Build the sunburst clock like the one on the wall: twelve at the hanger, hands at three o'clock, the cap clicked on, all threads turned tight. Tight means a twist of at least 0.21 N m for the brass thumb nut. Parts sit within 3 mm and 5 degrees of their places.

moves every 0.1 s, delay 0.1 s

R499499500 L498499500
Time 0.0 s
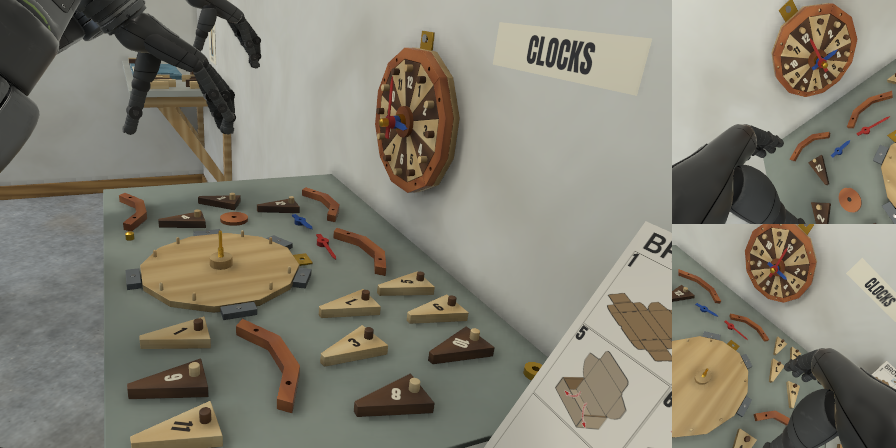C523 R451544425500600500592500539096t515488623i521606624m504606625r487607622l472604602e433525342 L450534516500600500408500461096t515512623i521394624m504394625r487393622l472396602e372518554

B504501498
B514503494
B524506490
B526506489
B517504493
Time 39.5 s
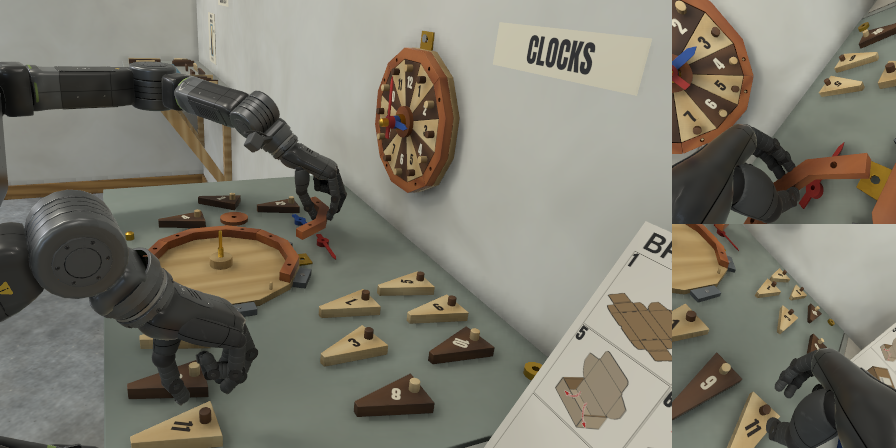C523 R471599366500600500583500556031t515524624i524569625m507569625r490540566l478539559e385569315 L498600490517598498403517516015t515469625i524439625m506439626r490459557l479459552e405553547

L470499438500531501500r500499499
L470499438500531501500
L470499438500531500500
L471499438499530500500
L470499438499531500500
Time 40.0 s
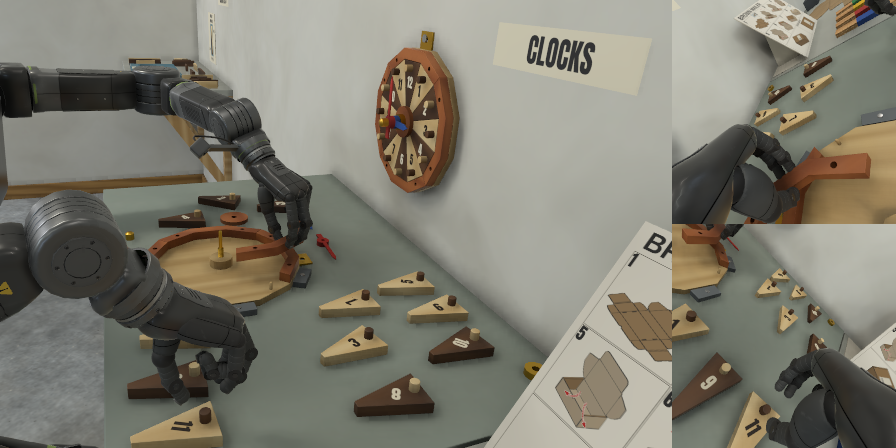C523 R471600366500600500583500556031t515524624i524569625m507569625r490540566l478539559e385569315 L485600462513599490421516559015t515469625i524439625m506439626r490458556l478459551e409555540

L471499441499530501500e515507466
L474499446500527500500
L479501458500521500500
L487505476500512500500
L495505492500505500500
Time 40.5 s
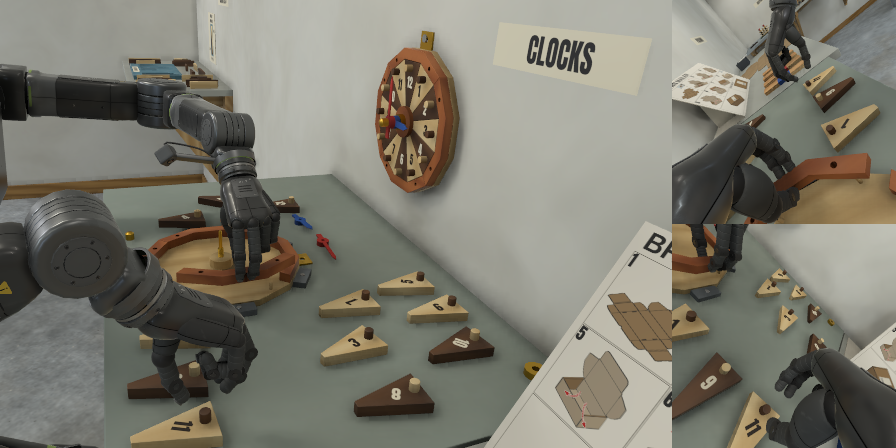C523 R471600365500600500583500556031t515524624i524569625m507569625r490540566l478539559e385569315 L470600430506599485461516591015t515469625i524439625m506439626r490458556l478459551e416559525

L498503499
L499500501499500500500
L500499501
hold
hold
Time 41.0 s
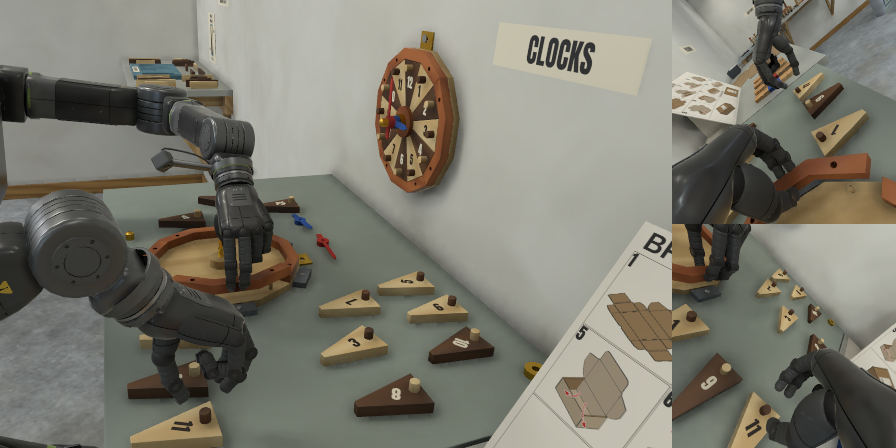C523 R471599366500600500583500556031t515524624i524569625m507569625r490540566l478539559e385569315 L469602428505599484465517592015t515469625i524439625m506439626r490458556l478459551e416561523

L499501503502500500500
L500503505504500500500
L499504507
L498504507502500500500
L497505506
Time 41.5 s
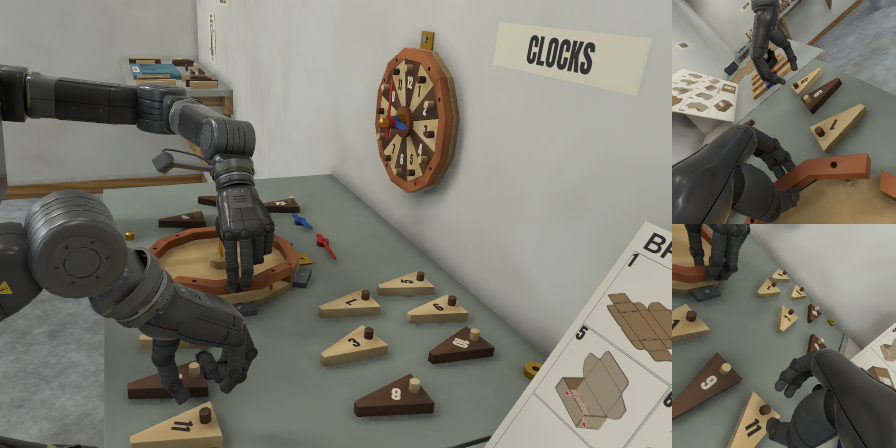C523 R471599366500600500583500556031t515524624i524569625m507569625r490540566l478539559e385569315 L469603429505599487465514593015t515469625i524439625m506439626r490458556l478459551e416560523

L498505504
L498505502
L499504502
L499504501
L499505501
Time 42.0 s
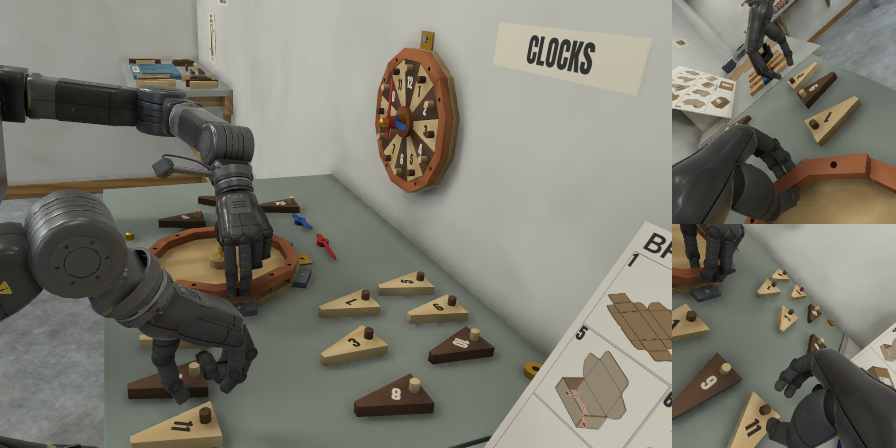C523 R471599366500600500583500556031t515524624i524569625m507569625r490540566l478539559e385569315 L468606431505599488465513593015t515469625i524439625m506439626r490458556l478459551e415561524

L499506501
L499506501
hold
hold
hold
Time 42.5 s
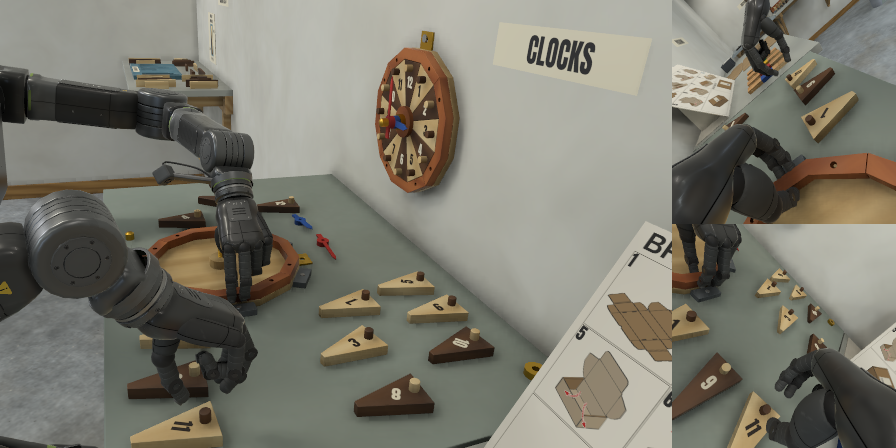C523 R471599366500600500583500556031t515524624i524569625m507569625r490540566l478539559e385569315 L468609431505599488465513593015t515469625i524439625m506439626r490458556l478459551e415563524

R499505501t500505500i500495500m500495500
R499512501500499500500
R499516501m500495500
R500516501t500504500i500495500m500495500e498504501
R500513502t500504500i500495500m500495500
R500509501i500495500m500495500
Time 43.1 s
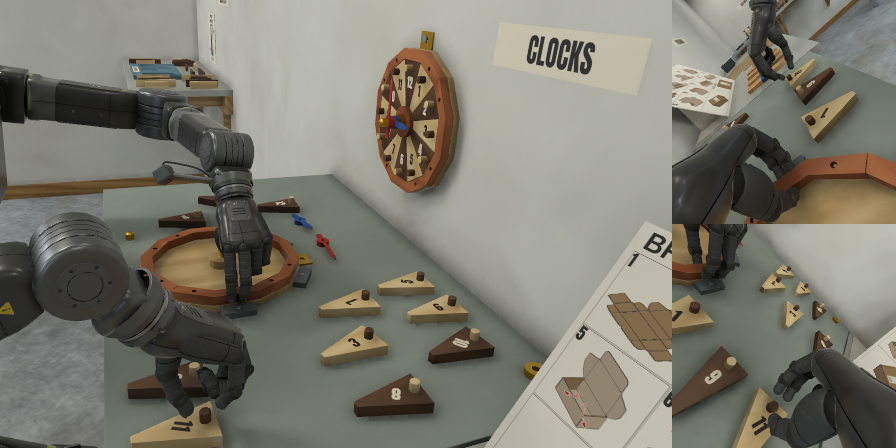C523 R470605366500600500582500557020t515529624i524564625m507564625r490540566l478539559e384569315 L468609431505599488465513593015t515469625i524439625m506439626r490458556l478459551e415563524

R499504501t500504500i500495500m500495500
Rt500504500i500495500m500495500
Rt500504500i500495500m500495500
Rt500504500i500495500m500495500
Rt499500500i500497500m500499500
